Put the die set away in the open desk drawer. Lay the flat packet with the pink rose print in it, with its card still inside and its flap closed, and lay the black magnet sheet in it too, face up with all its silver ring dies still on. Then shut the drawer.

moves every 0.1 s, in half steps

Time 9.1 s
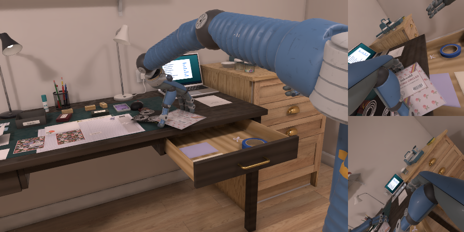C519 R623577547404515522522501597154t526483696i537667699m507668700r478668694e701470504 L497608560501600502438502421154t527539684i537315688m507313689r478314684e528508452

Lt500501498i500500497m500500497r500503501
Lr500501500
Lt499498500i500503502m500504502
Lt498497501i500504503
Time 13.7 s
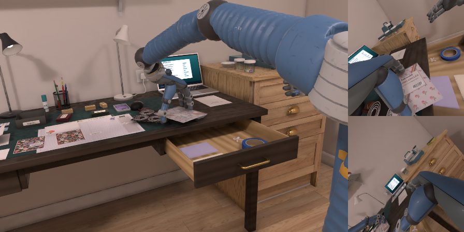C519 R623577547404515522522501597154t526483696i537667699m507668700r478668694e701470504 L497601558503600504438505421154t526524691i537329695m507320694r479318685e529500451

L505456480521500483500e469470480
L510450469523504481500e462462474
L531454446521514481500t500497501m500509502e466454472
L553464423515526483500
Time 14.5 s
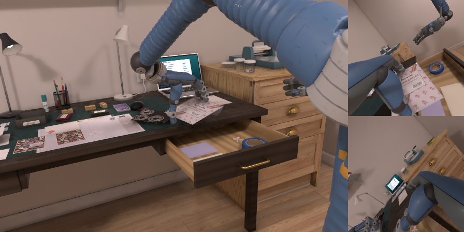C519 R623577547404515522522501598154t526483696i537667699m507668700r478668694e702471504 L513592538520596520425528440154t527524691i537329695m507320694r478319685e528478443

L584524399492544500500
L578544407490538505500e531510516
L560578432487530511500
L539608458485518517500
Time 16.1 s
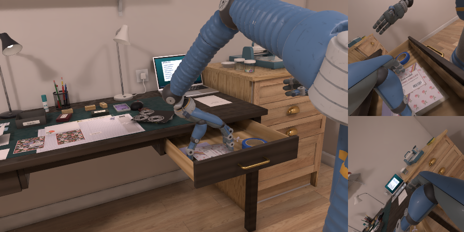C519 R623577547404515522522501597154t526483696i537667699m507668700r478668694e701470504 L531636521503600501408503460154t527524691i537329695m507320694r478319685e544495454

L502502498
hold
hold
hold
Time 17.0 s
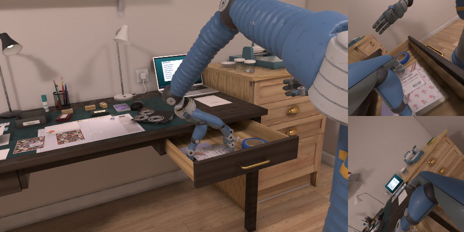C519 R623577547404515522522501597154t526483696i537667699m507668700r478668694e701471504 L531636521503600501408503460154t527525690i537328694m507319694r478318685e544496454

Lt500504498i500496498m500497497r500496497
Lt499504498i500495497m500496497r500495496
Lt501508496i500490494m500493494r500495496
Lt506508496i500491494m500495495r500498499
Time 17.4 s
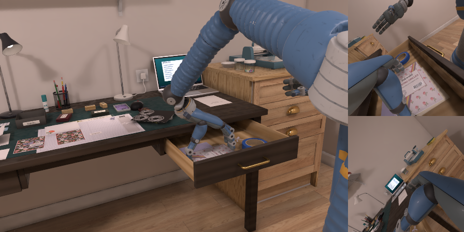C519 R623577547404515522522501597154t526483696i537667699m507668700r478668694e701471504 L531636521503600502408503460154t527533687i537320689m507313688r478312680e545495454

Lt502506497i500492496m500498497
Lt499502498
hold
hold
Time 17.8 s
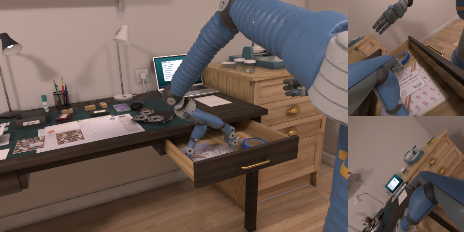C519 R623577547404515522522501597154t526483696i537667699m507668700r478668694e701471504 L531636521503600502408503460154t527536684i537314686m507312687r478312681e545495454

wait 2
L500494498
L498488498500500498500
L498480498
L498460496502500496500e484492495
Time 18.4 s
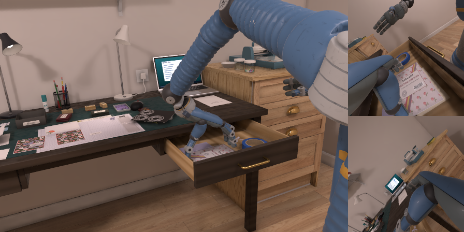C519 R623577547404515522522501597154t526483696i537667699m507668700r478668694e701471504 L531635521503600502408504460154t527536684i537314686m507312687r478312681e544495454

L498440496504500494500e483476489
L498408496505500490500e481460483
L498384496505500488500e483450479
L496370496505500486500e480446475
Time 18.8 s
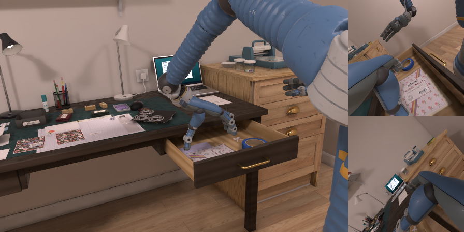C519 R623577547403515522522501598154t526483696i537667699m507668700r478668694e701471504 L531620521509600505409510460154t527536684i537314686m507313687r478313681e543486451

L494368498505498484500e478448473
L484370507505494484500e470458474
L469378516505490484500
L444396533507480484500
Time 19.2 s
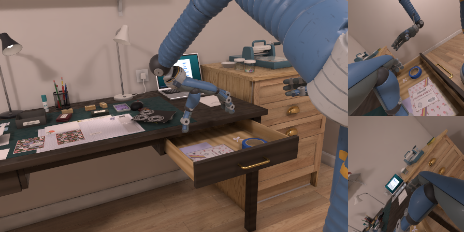C519 R623577547404515522522501598154t526483696i537667699m507668700r478668694e701471504 L528598523517598509412519457154t527536684i537314686m507313687r478312681e540474445

L425416549507470486500
L408442562507462486500
L402460570507458488500
L398474572507456492500
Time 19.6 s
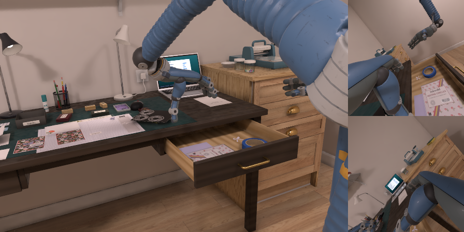C519 R623577547404515522522501597154t526483696i537667699m507668700r478668694e701471504 L514588534522596517425528440154t527536684i537314686m507313687r478312681e530474442

L396480574506454496500
L396486576504454500500
L399492578500454504500
L400504576494456508500
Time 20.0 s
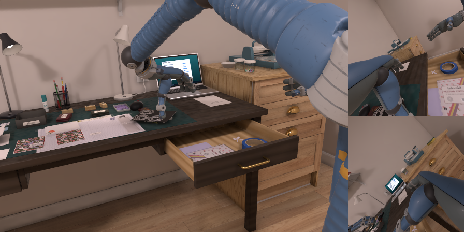C519 R623577547404515522522501597154t526483696i537667699m507668700r478668694e701470504 L496586548518596521443528423154t527536684i537314686m507313687r478313681e524480442

L404510576491456511500
L410518574487458515500
L416522571487460517500
L426522565487464517500
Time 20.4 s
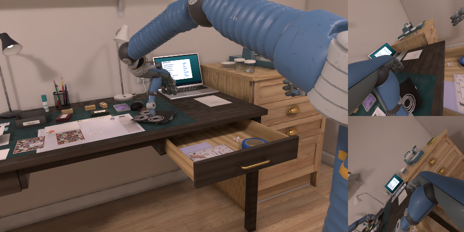C519 R623577547404515522522501597154t526483696i537667699m507668700r478668694e701470504 L480590560508599513461515409154t527536684i537314686m507313687r478313681e523492446

L435518556489468515500
L451514545493476512500
L464510532497482510500
L481506517
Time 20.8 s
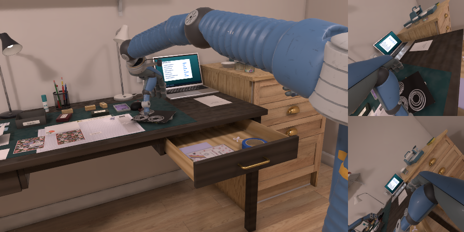C519 R623577547404515522522501597154t526483696i537667699m507668700r478668694e702470504 L471593567501600506474506404154t527536684i537314686m507313687r478313681e520506448

L492502506
hold
hold
hold
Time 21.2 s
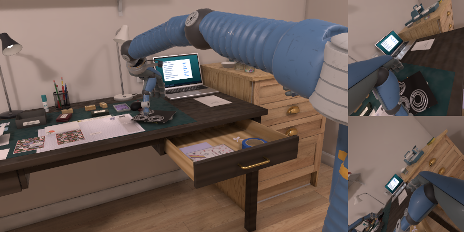C519 R623577547404515522522501597154t526483696i537667699m507668700r478668694e702470504 L470593568500600508474507404154t527536684i537314686m507313687r478313681e520507449

hold
L502498494
hold
L502498494
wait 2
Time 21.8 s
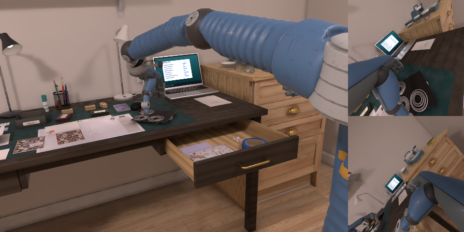C519 R623577547404515522522501597154t526483696i537667699m507668700r478668694e702470504 L470593569500600508475508404154t527536684i537314686m507313687r478313681e520507449

hold
hold
L504508492502502500500t500494505i500509507m500509507r500509506
L503520490t500488509i500512509m500513509r500512509
L503536490504504498500i500514509m500513509r500512508
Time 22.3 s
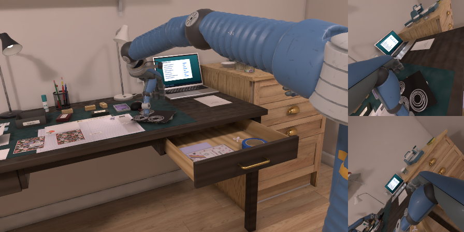C519 R623577547404515522522501597154t526483696i537667699m507668700r478668694e702470504 L470595568500600508474508404154t527531689i537321692m507320693r478320686e520507449

L503542490504504498500t500494503i500508504m500506503r500506504
L502542492t500500499i500505502m500505503r500505503
L502536494t500496502i500501500m500501500
L502526494t500497501i500502501
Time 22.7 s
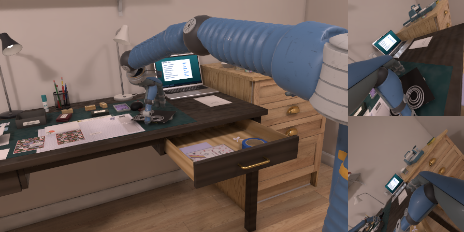C519 R623577547404515522522501597154t526483696i537667699m507668700r478668694e702470504 L470602568501600510472510404154t527525692i537329696m507328697r478328692e518511449

L504518494500500500500t500499501i500501501m500502501
Lt500500499i501500500m500501501
Lt500496501i500502500m500502501
Lt500491503i500505502m500503501
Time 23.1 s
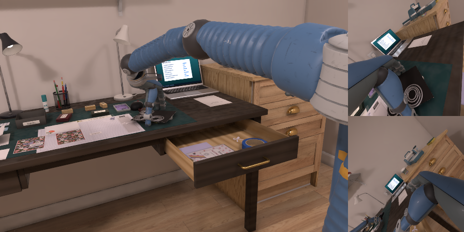C519 R623577547404515522522501597154t526483696i537667699m507668700r478668694e702470504 L470605568501600509472509404154t526522693i537331697m507329698r478328692e518514449

Lt500490503
Li500504501
Lt500494502i500503501m500502501r500507501
L504500494500500500500t500491503i500505502m500503501
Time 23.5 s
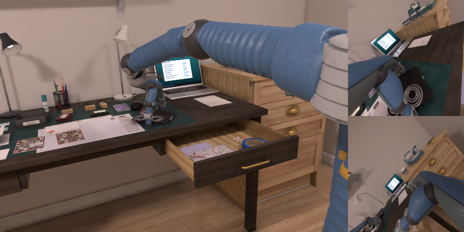C519 R623577547404515522522501597154t526483696i537667699m507668700r478668694e702471504 L470604568501600509472509404154t526515695i537334698m507332699r479330692e518514449

L504498494498500500500t500479506i500516503m500515501r499513501
Lr499512501
L504500494
Lt500485503r500504500
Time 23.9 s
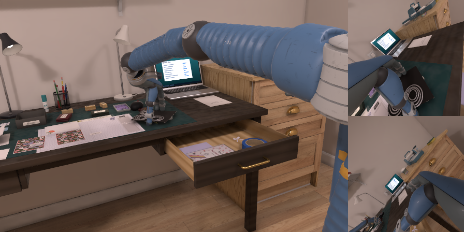C519 R623577547404515522522501597154t526483696i537667699m507668700r478668694e702471504 L470604568501600508472508404141t526509699i537344700m507338699r478345694e517514449

hold
Li500505501
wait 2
L504500494
L504500494502500500500
hold
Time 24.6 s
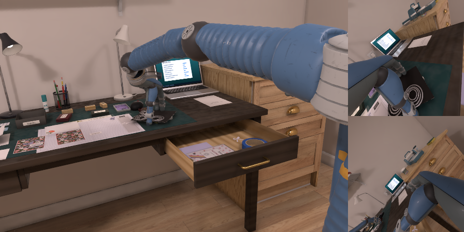C519 R623577547404515522522501597154t526483696i537667699m507668700r478668694e702471504 L470604568501600508472508404141t526508699i537344700m507338699r478346694e517515449

L502498494
L504496494
L504494494
L504492494
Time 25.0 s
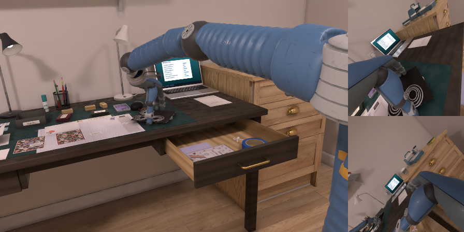C519 R623577547404515522522501597154t526483696i537667699m507668700r478668694e702471504 L471604568501600508472508404141t526508699i537345700m507338699r478346694e517514449

L504490494
L502486494
L502484494
L502486494
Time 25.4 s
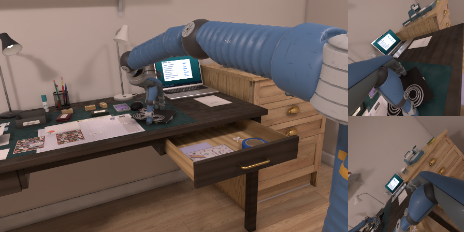C519 R623577547404515522522501597154t526483696i537667699m507668700r478668694e702470504 L470602568501600509472509404138t527506699i537348701m507337699r478346694e517513449

Lm501511501
hold
L504494494
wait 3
L504492494
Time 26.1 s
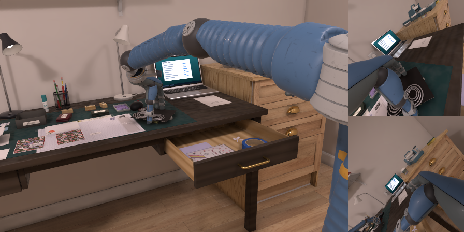C519 R623577547404515522522501597154t526483696i537667699m507668700r478668694e702470504 L471602568501600509472509404138t527506699i537348701m507337699r478346694e518513449

hold
Lt498488502i500501500
hold
hold
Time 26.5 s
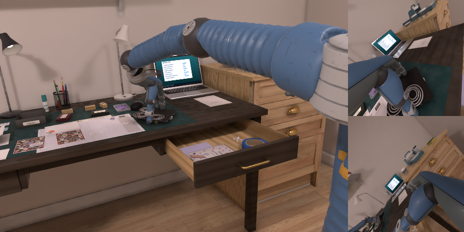C519 R623577547404515522522501597154t526483696i537667699m507668700r478668694e702470504 L471602568501600509472509404138t526506699i537348701m507336699r478346694e518512449

Rt500508502i500492501m500492500r500492500 L503486490504500500500
Rt500511502i500489501m500488500r500488500 L507476488508500498500
Rt500510501i500488500m500488500r500488500 L511460481512500495500e504458494
R500496494t500512500i500489500m500488500r500488500 L519452475514502495500e501442490
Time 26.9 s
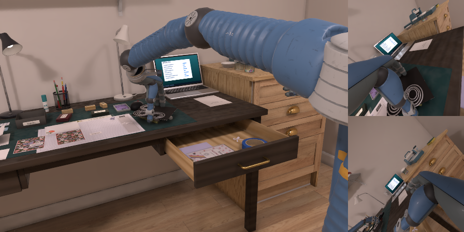C519 R623577547404515522522501598134t527494698i537654700m507655700r478656694e702470504 L472598567503599514472514405138t526506699i537348701m507336699r478346694e520506449

R493500484506498496500t500510500i500488500m500488500r500488500 L531448458514508495500
R486502473510496493500t500511500i500487500m500488500r500488500 L551454443512518493500
R475508455517494487500t500511500i500488500m500488500r500488500 L570468426508530494500
R468512442521492485500t500510500i500488500m500488500r500488500 L583484415502540496500
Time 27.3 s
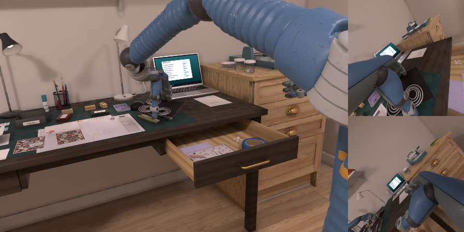C519 R620578542404518521520494598104t527509698i537638700m507640700r478640694e698472504 L481591558507597522462523410138t526506699i537348701m507336699r478346694e523488445

R459516426527488480500t500510500i500488500m500488500r500488500 L591496408498544498500
R455520419531486478500t500509500i500495500m500495500r500495500e411538511 L594502406496546498500
R452524411533486476500t500509500i500496500m500495500r500495500 L594504406494548498500t500489502
R452530409535486476500t500501500i500497500m500498500 L595504408494548496500
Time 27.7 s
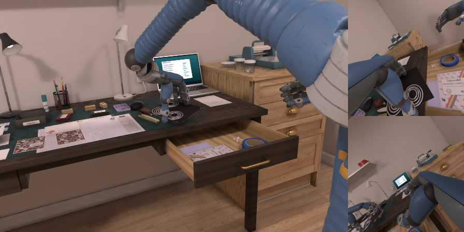C519 R613583529406528518511474596084t527520698i537629700m507631700r478631694e685476506 L497592543511597520440523423138t526506699i537348701m507337700r478346694e527478442

R452532407533484476500t500512499i500489499m500493499 L595502408494548496500
R454536407533484476500t500499500i500499500m500499500e447560513 L595504408494548496500e514494503
R454538407533484476500t500514499i500494500m500495500e491568525 L595502408494548496500e518494503
R454542407533484476500t500497500i500505501m500501501e526578534 L595508408494548498500e520498507
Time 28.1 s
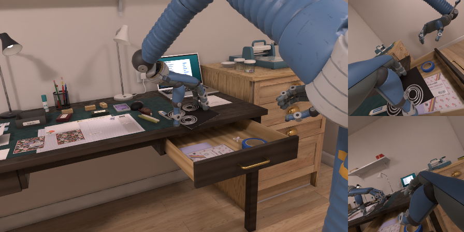C519 R605590513410540518498454589071t527527698i537623700m507626699r478629694e673485507 L513593527516598516421522442138t526506699i537348701m507337700r478346694e531472441

R458544408533482476500i500504500m500501500e538586534 L591524414492544500500
R458546408533482476500e540588534 L582550425490540503500
R460550410533482476500e538596530 L559582448486528505500
R460552410533482476500e534598526 L536608470484518507500
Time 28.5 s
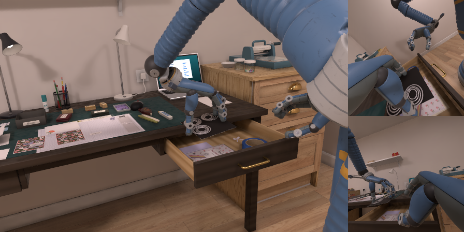C519 R598599497416550520482439577080t527522698i537628700m507628699r478629694e678501513 L526602515515599508410517459138t526506699i537348701m507337700r478346694e537471442

R460556410533482476500e531604522 L517626487483508511500
R462558410531480476500e537604518 L508628496485504511500
R462560410531480476500 L504612498489502511500
R467560414531482476500 L502590498494500508500
